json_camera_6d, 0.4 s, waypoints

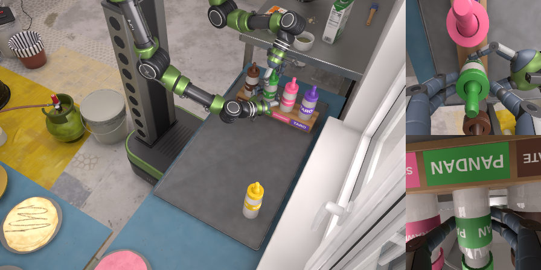R 281 -180 1443, 51 -53 67, -85 -41 32, 48, tips 0 -33 145, 12 33 146, -12 32 147. L 283 -229 1386, 0 61 80, -65 60 -46, 48, tips 0 33 145, 12 -32 146, -12 -33 146. Base. Camera 1137, -1 -61 -79
{"right": {"position": [0.281, -0.180, 1.443], "rotation": [-0.104, 0.737, 0.668, -0.851, -0.413, 0.323], "gripper": 0.048, "thumb": [0.000, -0.033, 0.145], "index": [0.012, 0.033, 0.146], "middle": [-0.012, 0.032, 0.147]}, "left": {"position": [0.283, -0.229, 1.386], "rotation": [0.756, 0.519, -0.399, -0.654, 0.603, -0.456], "gripper": 0.048, "thumb": [0.000, 0.033, 0.145], "index": [0.012, -0.032, 0.146], "middle": [-0.012, -0.033, 0.146]}, "base": [0.000, 0.000, 0.000]}

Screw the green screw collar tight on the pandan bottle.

{"right": {"position": [0.281, -0.180, 1.443], "rotation": [-0.103, 0.737, 0.668, -0.852, -0.412, 0.323], "gripper": 0.033, "thumb": [0.000, -0.011, 0.139], "index": [0.012, 0.014, 0.142], "middle": [-0.012, 0.013, 0.142]}, "left": {"position": [0.282, -0.230, 1.385], "rotation": [0.991, -0.114, 0.077, 0.137, 0.785, -0.604], "gripper": 0.053, "thumb": [0.000, 0.035, 0.145], "index": [0.012, -0.034, 0.146], "middle": [-0.012, -0.036, 0.146]}, "base": [0.000, 0.000, 0.000]}
